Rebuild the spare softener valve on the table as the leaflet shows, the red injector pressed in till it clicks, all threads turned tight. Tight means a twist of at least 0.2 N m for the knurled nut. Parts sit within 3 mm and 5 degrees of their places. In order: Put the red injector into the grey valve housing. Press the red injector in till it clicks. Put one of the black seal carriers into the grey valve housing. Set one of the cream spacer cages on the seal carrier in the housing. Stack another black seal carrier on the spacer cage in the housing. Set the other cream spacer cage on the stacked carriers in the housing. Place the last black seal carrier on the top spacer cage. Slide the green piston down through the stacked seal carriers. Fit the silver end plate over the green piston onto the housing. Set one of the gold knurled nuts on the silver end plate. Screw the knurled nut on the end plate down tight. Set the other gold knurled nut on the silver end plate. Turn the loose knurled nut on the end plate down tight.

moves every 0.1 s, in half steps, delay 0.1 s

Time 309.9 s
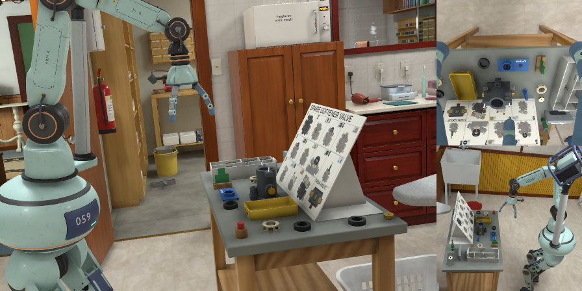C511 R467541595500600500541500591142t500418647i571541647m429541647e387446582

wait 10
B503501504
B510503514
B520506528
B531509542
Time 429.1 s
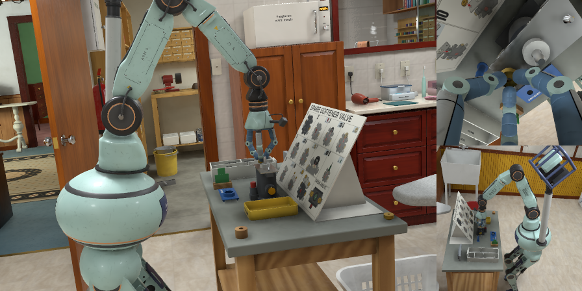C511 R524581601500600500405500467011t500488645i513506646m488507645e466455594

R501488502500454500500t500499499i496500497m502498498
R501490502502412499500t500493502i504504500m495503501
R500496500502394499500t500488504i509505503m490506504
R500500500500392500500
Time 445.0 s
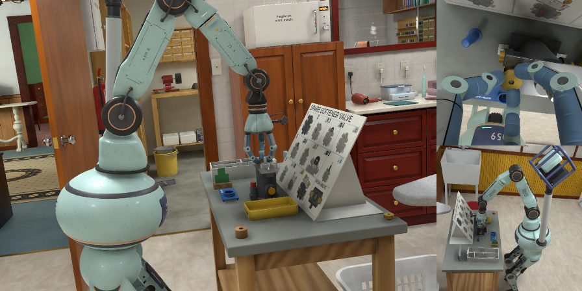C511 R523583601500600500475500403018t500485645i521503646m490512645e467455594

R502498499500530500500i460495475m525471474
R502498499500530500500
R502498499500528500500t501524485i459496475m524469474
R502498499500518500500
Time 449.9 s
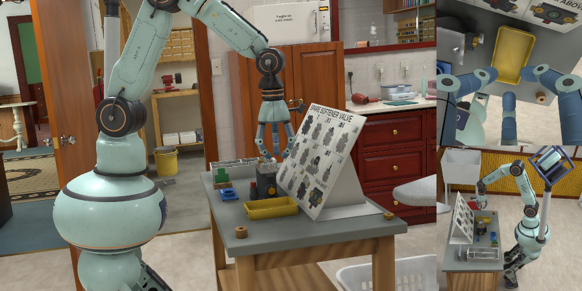C511 R531569555500600500487500401032t500476646i521511646m480512646e465454572

B499467500
B499465500
B500464501
B500464501
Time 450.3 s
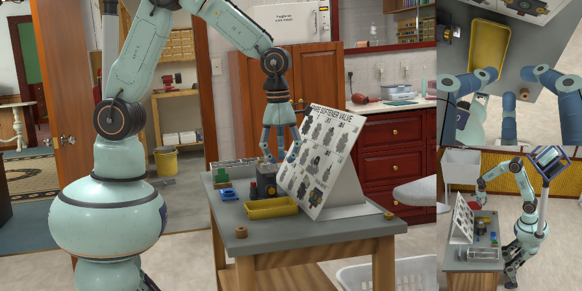C511 R533569540500600500487500401032t500476646i521511646m480512646e467454558

B499464500
B499466500
B500469500
B500473500
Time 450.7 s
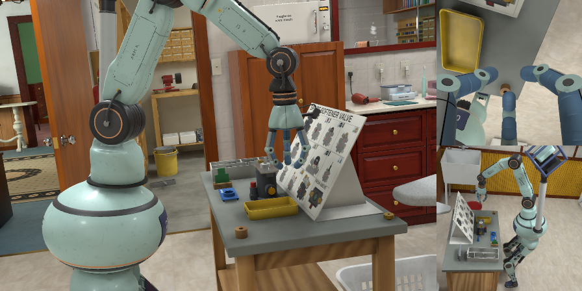C511 R535569524500600500488500401032t500476646i521511646m480512646e469454542

B500476500
B500480500
B499484500
B499489500
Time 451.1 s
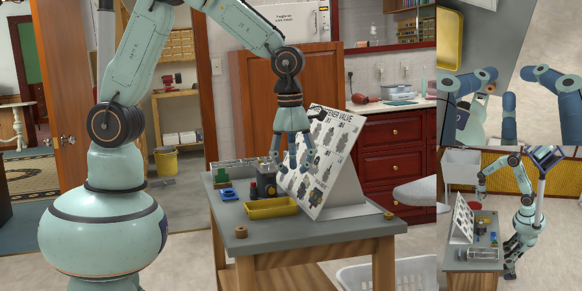C511 R536569514500600500488500401032t500476646i521511646m480512646e470454532

B500494500
hold
hold
hold
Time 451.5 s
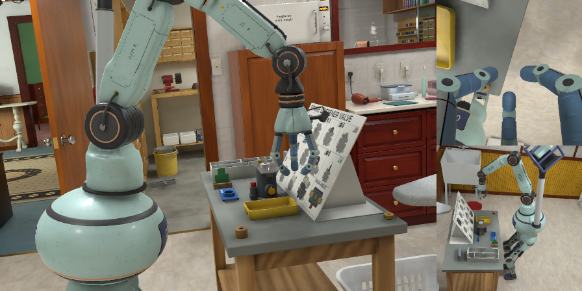C511 R537569510500600500488500401032t500476646i521511646m480512646e470454529

hold
hold
hold
R504502499
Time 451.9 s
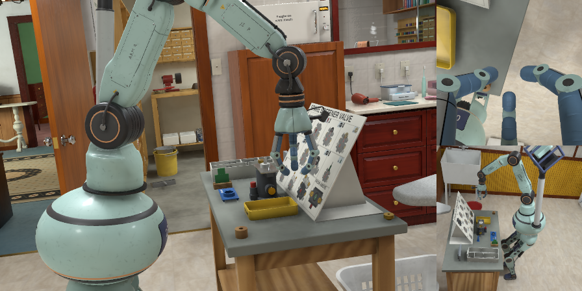C511 R537569511500600500488500401032t500476646i521511646m480512646e470454529

R522510499
R545518496
R570526493503500500500
R584532492504500499500
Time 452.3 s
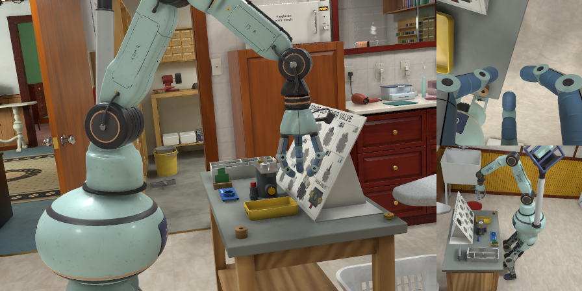C511 R541571510499600500488500401032t500476646i521511646m480512646e475456528

R588536494504500499500
R589538498
R586538508504500499500
R586538515
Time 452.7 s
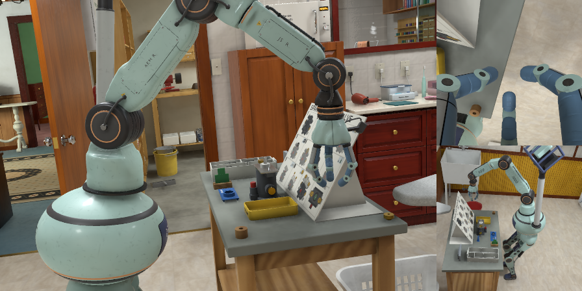C511 R560578509499600503487503401032t500476646i521511646m480512646e491469525

R584540522503500498500
R582540528503500498500
R581540534504500499500
R577538535504500499500
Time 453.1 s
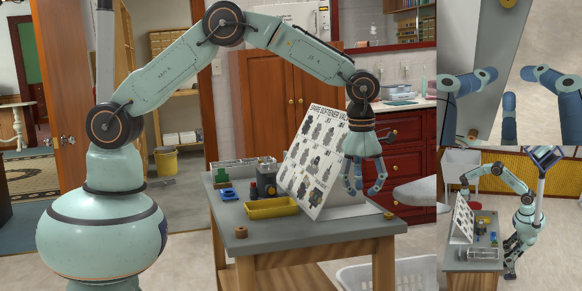C511 R579587515498600506487506401032t500476646i521511646m480512646e504485524

R568534534
R556528531
R541520524502500499500
R526514515
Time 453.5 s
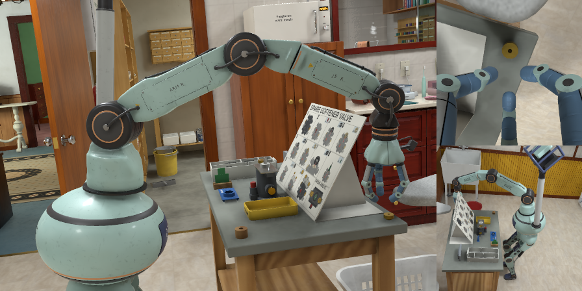C511 R594594522498600508488508401032t500476646i521511646m480512646e514503527

R515508506
hold
hold
R500498500502500499500
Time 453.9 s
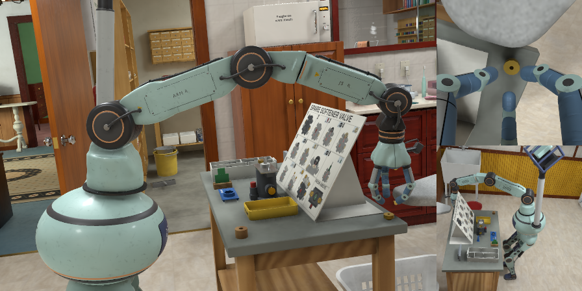C511 R597596524498600508487508401032t500476646i521511646m480512646e516509527

hold
hold
R499518498
R496534498
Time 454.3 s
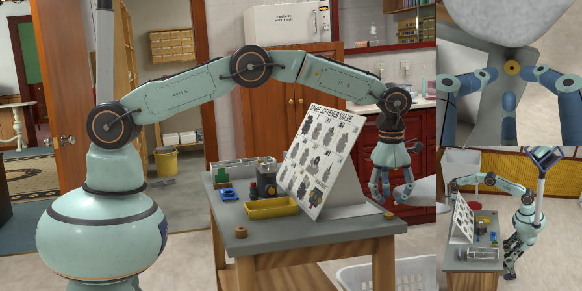C511 R597596524499600509487509401032t500476646i521511646m480512646e516508527

R496540498
R499536498
R500534500
R500524500
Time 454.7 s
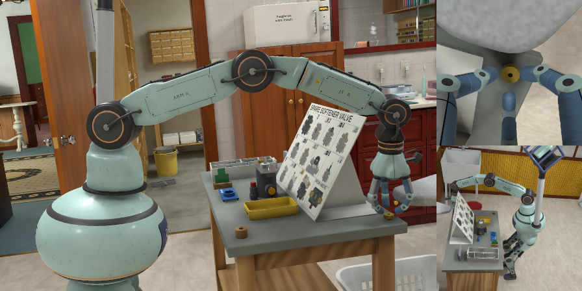C511 R597604524499600509488509401032t500476646i521511646m480512646e517512527

R500512500
R500504500
hold
hold
Rt500504500i496498500m504498500
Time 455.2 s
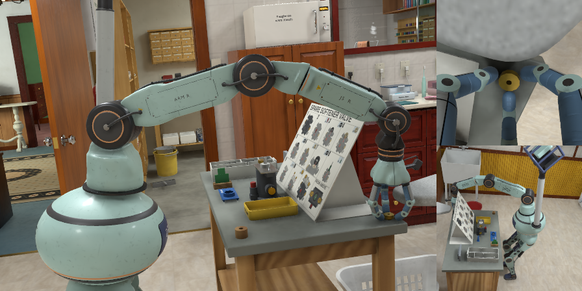C511 R597607524499600509488509401032t500476646i521511646m480512646e517514527

hold
Rt500504500i496498500m504498500
Rt500504500i495498500m504498500
Rt500504500m504498500
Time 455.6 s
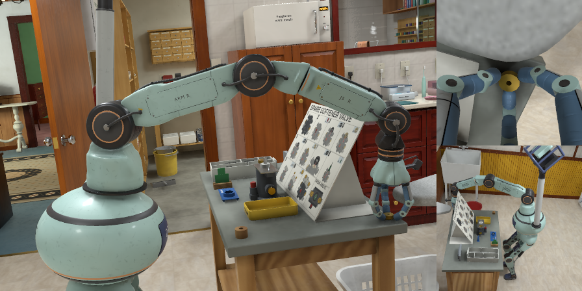C511 R597607524499600509488509401024t500480646i518510647m483510647e517514527

Rt500501500i499500500m501500500
Rt500503498i495497497m505497497
Rt500506497i491494495m509495495
Rt500509496i488493494m511493494
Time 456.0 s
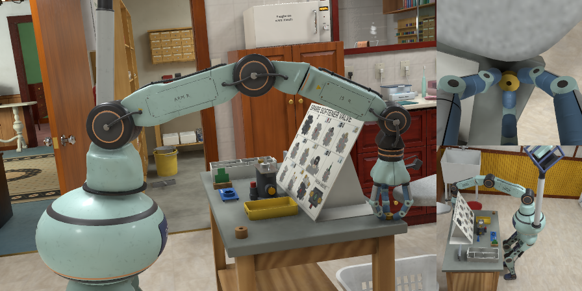C511 R597607524499600509487509401022t500481646i517510647m484509646e517513527

Rt500507497i491494496m509495496
R500496500t500506498i493496497m506496497
R500488500
R494478492499494498500
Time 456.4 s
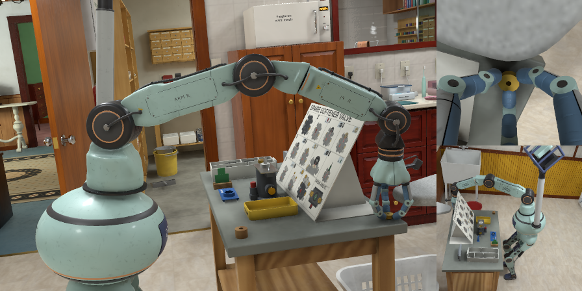C511 R597607524499600509488509401021t500481646i516509647m485509646e517513527

R480470477499482498500
R461464462499468498500
R442460446498452497500
R428458442498440494500
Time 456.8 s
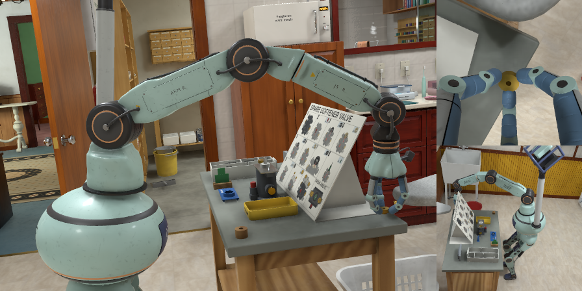C511 R591600517499600508506508400021t500481647i516509647m485509646e514504525

R422456444498434494500t500507497i491494496m508495496
R417456450498432497500t500508496i490494495m509494495
R411456459496428498500i490493494m510494495
R408458472496426498500
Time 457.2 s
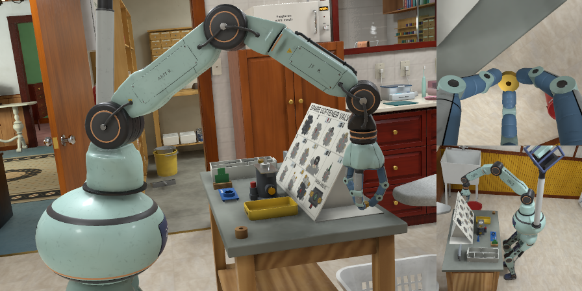C511 R573591505500600506554505416020t500482646i516509647m485509646e504485520

R406458486496426498500
R406460506496424498500i490494495
R412464524497426500500
R418468544496424501500
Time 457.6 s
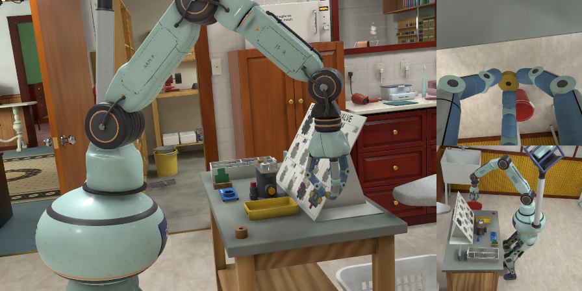C511 R553582503501600503591500458020t500481646i516509646m485509646e489468522

R429474562496424501500
R438478574496424501500
R448482584497424502500
R459488591497426502500
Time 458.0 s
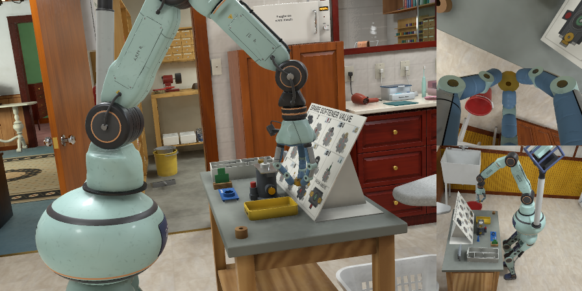C511 R537577517501600499599499514020t500481646i516509646m485509646e475457529

R467492595498426501500
R475494599498426501500
R479494601497426502500
R484496605497426502500
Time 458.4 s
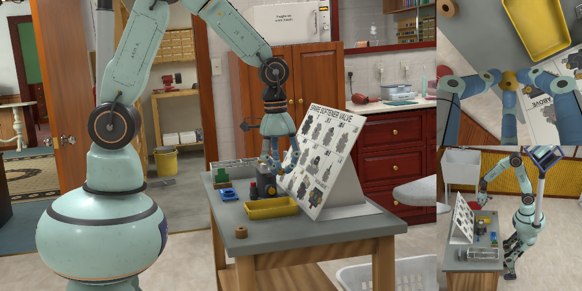C511 R530575538501600497575501566020t500481646i516509646m485509646e468452537

R487500605498430504500i492494496m508494496
R491502607498432504500i491493495m509494495
R495504606498436504500
R498508594498444504500
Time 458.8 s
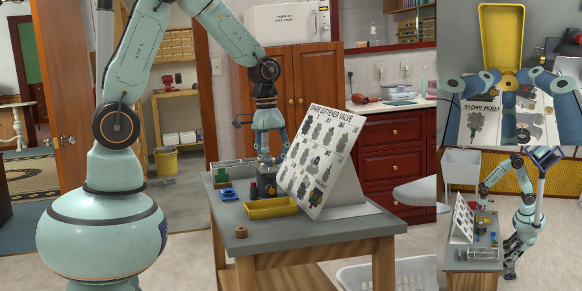C511 R527575561501600494531505595020t500481646i516509646m485508646e467452544

R499512578500456503500
R501512554500470503500t500507497i492495496m507495496
R501510532500482500500t500506497i494496497m505496497
R502506516502490499500
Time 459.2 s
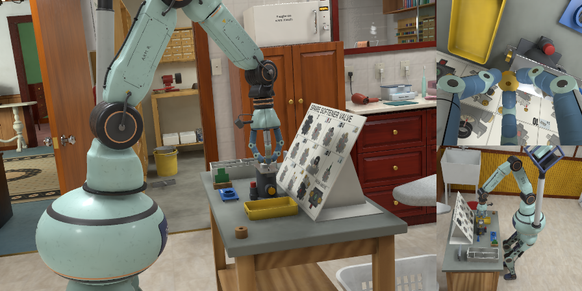C511 R527577577501600493501507600020t500481646i516508646m485508646e470455552

hold
Rt500506498
R500500500
hold
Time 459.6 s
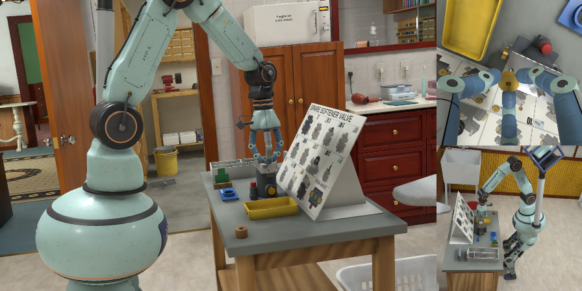C511 R527578578502600493498507600021t500481646i516509646m485508646e471456552

hold
hold
R500506500497500502500
R500512500492500503500
R501514502
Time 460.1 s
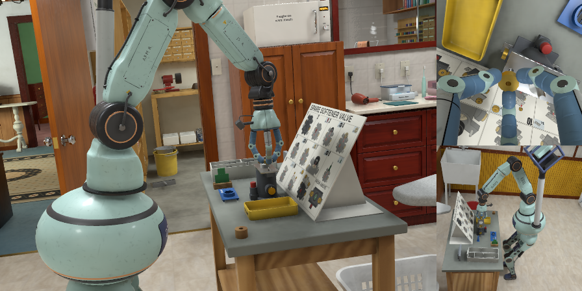C511 R527578578501600492498508600021t500481646i516509646m485508646e471456553

R500512503
R500510500
R500510500
R500510500t500508497i492495497m507495498
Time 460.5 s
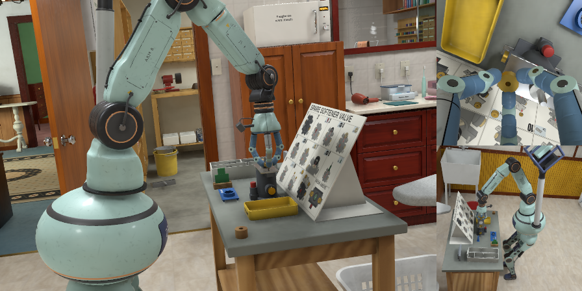C511 R527581578500600490498510599020t500481646i516508646m485508645e473457554

Rt500509496i491495496m507495497
Rt500510496m508495497
Ri491495496
hold
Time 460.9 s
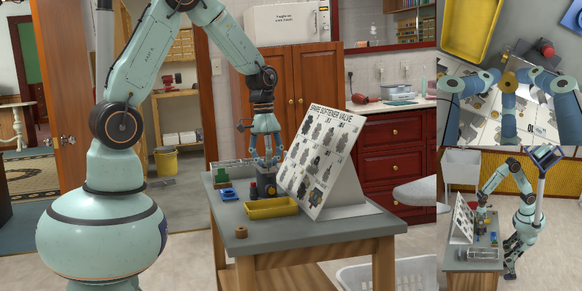C511 R527581578501600490498510599020t500481646i516508646m485508645e473457554

R502502499
R502498499
hold
R501500502
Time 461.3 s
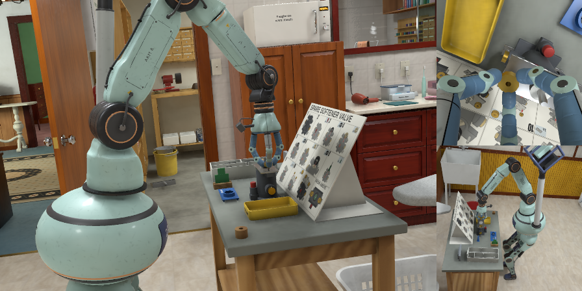C511 R527580578500600490498510599020t500481646i516509646m485509646e473457554

Rt500506497i495495497m505495497
R498500501
hold
hold
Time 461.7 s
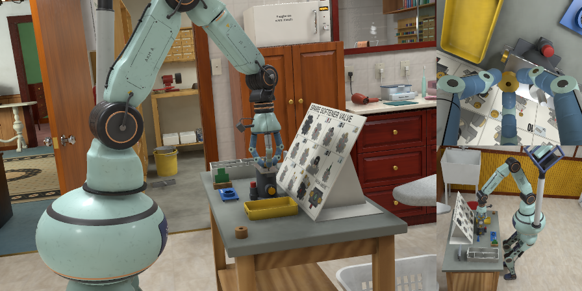C511 R527580578500600490498510599021t500481646i516509646m484508646e473457554

R497500500
hold
R499500498
R500500497
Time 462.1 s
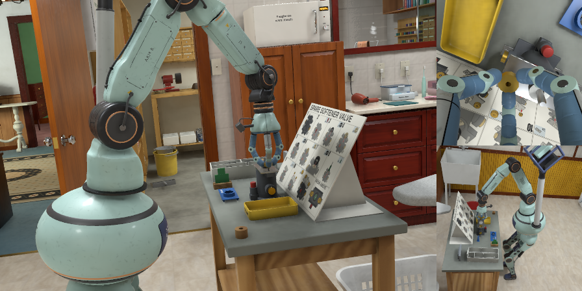C511 R527580578501600490498510599021t500481646i516509646m484508646e473457554

R500500497
R502500499
hold
hold
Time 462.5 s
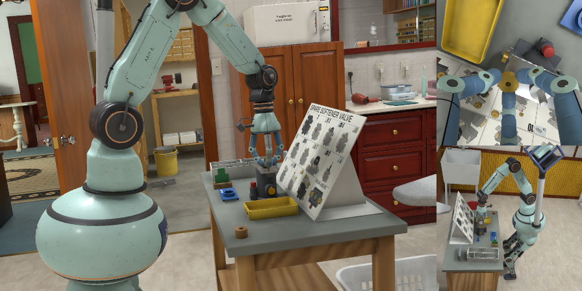C511 R527580578500600490498510599021t500481646i516509646m484508646e473457554

R501502502
hold
R500506500
R500510500t500508497i493495497m507496497
Rt500509496i492495497m507495497
Rt500510496i491495497m508495497
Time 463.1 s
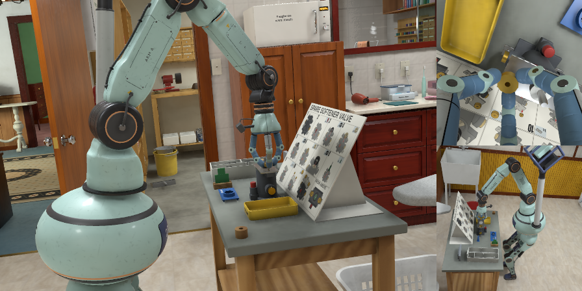C511 R527581578501600490498510599020t500481646i516508645m485508645e473458554

hold
hold
R502502499
R504498499
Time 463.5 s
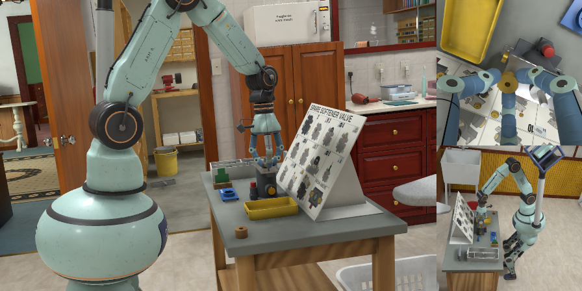C511 R527581578501600490498510600020t500481646i516508646m485508645e473458554

R503498500
R501500502
R500500503
R498500504
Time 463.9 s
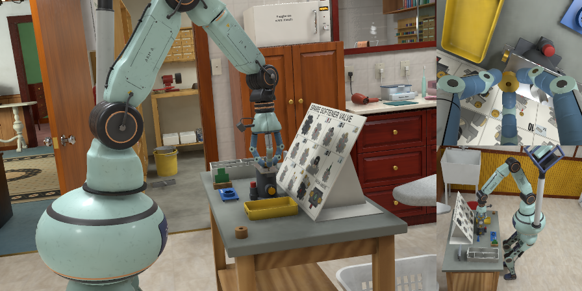C511 R527580578500600490498510599020t500482646i516509646m485509646e473457554

R497500502
R496500501t500506497i494495497m505495497
R496500498
R498500497
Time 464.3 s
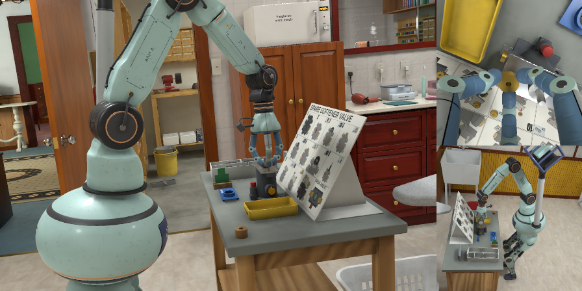C511 R527580579500600490498510599020t500482646i516509647m484509646e473457554

R499500496
hold
R503500498
hold
